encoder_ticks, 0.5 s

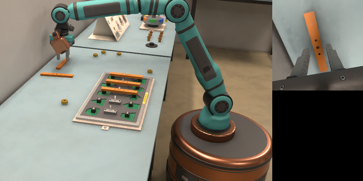R joints -10 26 73 0 81 -76, 901 145 34, 0 0 -100, -100 8 0, 36. Camera 462 1683 647, 4 -90 -44, -100 -7 6
1937,2342,2881,2048,2965,1188,36

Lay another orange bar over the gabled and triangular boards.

1937,2344,2900,2048,2944,1189,36
